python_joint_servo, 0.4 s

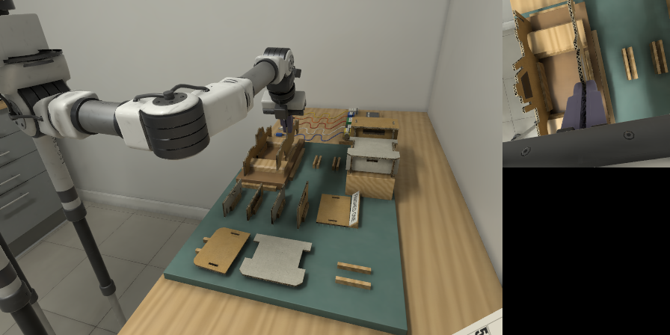R joints 38 90 -85 100 -87 70 -6, 783 193 144, 17 39 -90, 92 -39 0, 3. Torso joints 650. Base. Camera 642 -668 481, 3 88 -47, 100 -6 -7
arm.servo_j([0.665, 1.573, -1.483, 1.741, -1.511, 1.217, -0.104])
arm.gripper.move(0.003)
torso.move(0.650)
base.move(0.000, 0.000, 0.000)

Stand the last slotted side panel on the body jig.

arm.servo_j([0.664, 1.563, -1.494, 1.740, -1.519, 1.209, -0.107])
arm.gripper.move(0.000)
